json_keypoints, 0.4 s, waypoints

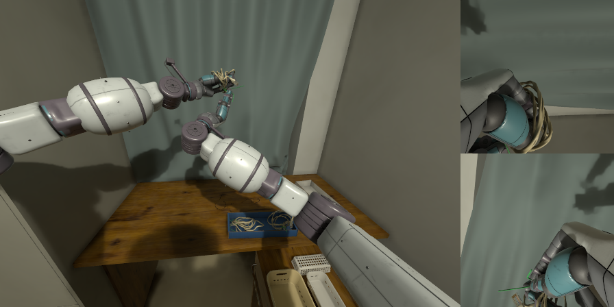R 841 7 750, 37 -41 83, 91 -2 -42, 0, tips 19 54 153, 25 66 156, 9 56 79. L 877 2 814, 8 -93 35, -95 4 32, 0, tips 16 -59 150, 30 -59 153, 5 -66 155. Base. Head 0 23. Camera 179 0 770, 92 0 -39, 0 -100 0
{"right": {"points": [796.6, 55.3, 649.6, 832.3, 6.9, 753.9, 850.5, 6.5, 745.6], "thumb": [19.3, 54.3, 153.3], "index": [25.3, 66.3, 155.6], "middle": [8.7, 55.5, 78.7]}, "left": {"points": [866.7, 114.0, 771.8, 867.1, 2.3, 816.9, 886.1, 1.6, 810.5], "thumb": [16.4, -59.2, 149.6], "index": [29.6, -59.4, 153.2], "middle": [5.3, -65.9, 154.9]}, "base": [0.0, 0.0, 0.000], "head": [0.002, 0.399]}

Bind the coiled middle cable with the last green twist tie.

{"right": {"points": [796.7, 55.0, 649.8, 830.7, 6.7, 754.9, 852.4, 6.1, 744.9], "thumb": [21.5, 39.6, 153.2], "index": [22.8, 77.9, 155.7], "middle": [8.7, 53.9, 91.4]}, "left": {"points": [865.8, 113.7, 771.7, 867.1, 2.1, 816.9, 886.0, 1.6, 810.5], "thumb": [24.4, -79.6, 140.1], "index": [28.6, -43.1, 145.4], "middle": [6.7, -53.5, 148.4]}, "base": [-0.6, -0.2, -0.001]}
